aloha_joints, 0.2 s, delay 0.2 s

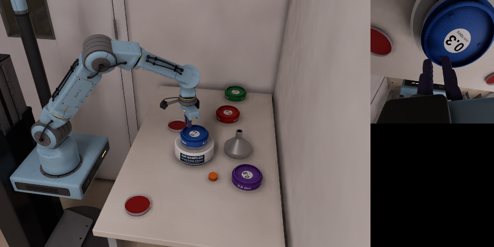R joints 6 33 34 95 -42 70 -14, 559 142 132, 0 -3 -100, 50 -87 3, 14. Torso joints 424. Base. Camera 737 -932 890, -14 81 -58, 99 17 0
[0.113, 0.567, 0.592, 1.658, -0.728, 1.225, -0.246, 0.19, 0.424, 0.000, 0.000, 0.000]

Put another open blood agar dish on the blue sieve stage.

[0.308, 0.443, 0.610, 1.840, -0.638, 1.128, -0.375, 0.19, 0.424, 0.000, 0.000, 0.000]
